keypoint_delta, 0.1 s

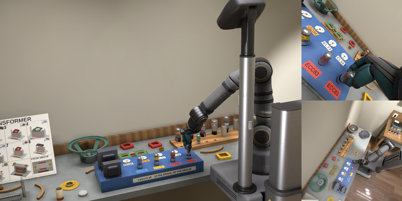R 137 682 1540, 2 100 0, -32 1 95, 15, tips 14 23 105, 18 51 105, 4 51 105. Base. Camera 793, -2 28 96, 100 5 0

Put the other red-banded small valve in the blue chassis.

R499506500497501514506501487t501506499i500497499m500497499 B500500500
